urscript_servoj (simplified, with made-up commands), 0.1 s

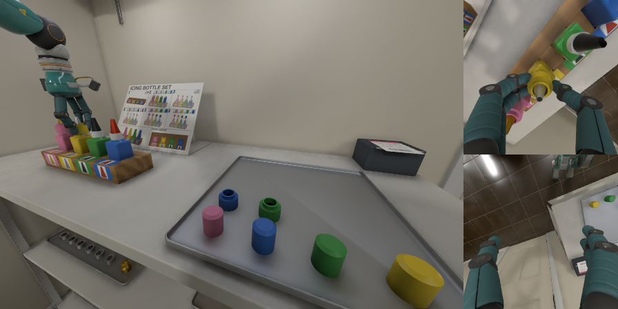R joints -15 141 45 87 -44 97 117, 398 -316 367, 1 0 -100, 0 100 0, 126, tips 0 -75 146, 12 74 147, -12 74 147. L joints 64 120 -84 78 -58 71 -155, 252 710 123, 1 -1 -100, -55 -84 0, 29, tips 0 24 145, 12 -22 146, -12 -22 146. Torso joints 473. Base. Head 39 20. Camera 180 59 205, 73 59 -34, 63 -78 0
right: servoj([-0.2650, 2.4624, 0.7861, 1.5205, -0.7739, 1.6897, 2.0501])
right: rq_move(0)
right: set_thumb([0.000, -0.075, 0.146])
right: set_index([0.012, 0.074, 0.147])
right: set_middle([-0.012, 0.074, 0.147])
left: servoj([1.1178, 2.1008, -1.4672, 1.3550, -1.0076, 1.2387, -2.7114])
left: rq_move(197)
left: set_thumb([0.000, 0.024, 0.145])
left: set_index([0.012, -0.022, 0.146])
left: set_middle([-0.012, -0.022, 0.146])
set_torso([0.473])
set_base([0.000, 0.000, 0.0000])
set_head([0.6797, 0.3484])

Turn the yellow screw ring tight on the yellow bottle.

left: servoj([1.1182, 2.1005, -1.4667, 1.3546, -1.0075, 1.2402, -2.7074])
left: rq_move(226)
left: set_thumb([0.000, 0.016, 0.142])
left: set_index([0.012, -0.015, 0.144])
left: set_middle([-0.012, -0.016, 0.144])
set_base([0.000, 0.000, 0.0002])
